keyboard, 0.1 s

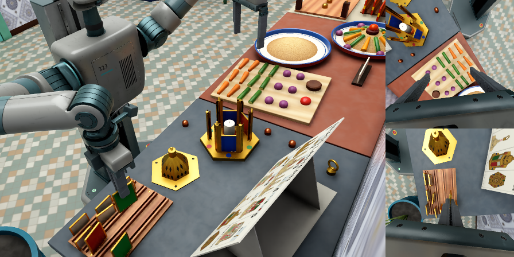R -222 628 485, 0 100 0, 68 0 -73, 3. L 154 552 1077, 0 100 1, -48 0 88, 128. Base. Camera 794, -5 67 74, 100 8 0

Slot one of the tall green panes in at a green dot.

R> d13 r4 w20 q1 x3
